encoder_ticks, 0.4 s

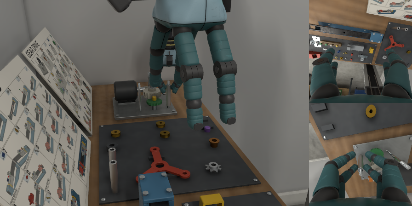R joints 14 89 -58 114 67 -51 52, 299 -406 944, 0 0 -100, 95 -31 0, 21, tips 18 -18 131, 19 18 131, -19 15 133, -19 -14 133. L joints 72 40 -70 98 -102 100 -36, 489 163 1156, 0 0 -100, 0 -100 0, 112, tips 19 66 131, 19 -66 131, -19 -66 131, -19 66 131. Torso joints 902. Base. Camera 627 473 1286, -28 -88 -39, -95 31 -2
2208,3059,1383,3350,2807,1466,2638,21,18,-18,131,19,18,131,-19,15,133,-19,-14,133,2871,2504,1252,3163,884,3186,1644,112,19,66,131,19,-66,131,-19,-66,131,-19,66,131,902,0,0,2048

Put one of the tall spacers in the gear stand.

2202,3038,1379,3332,2789,1472,2641,21,18,-18,131,19,19,131,-19,15,133,-19,-14,133,2871,2504,1252,3162,884,3186,1643,112,19,66,131,19,-66,131,-19,-66,131,-19,66,131,902,0,0,2048
